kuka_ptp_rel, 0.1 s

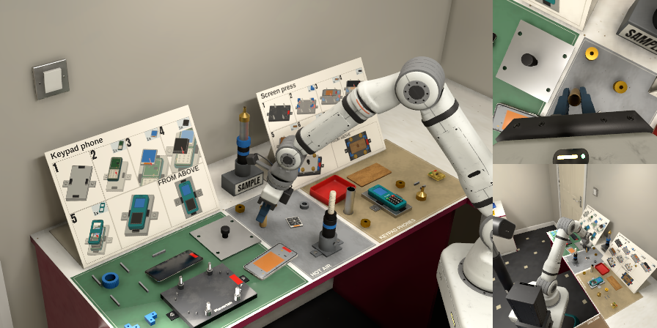R joints 18 33 104 -1 25 1, 628 -189 39, 29 -10 -95, -31 -95 1, 19. Torso joints 434. Base. Camera 657 1407 1223, 1 -84 -54, -100 -3 3

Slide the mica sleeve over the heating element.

PTP_REL {A1 -0.05, A2 -2.08, A3 0.06, A4 0.03, A5 2.02, A6 0.01}
GRIP(0.4)
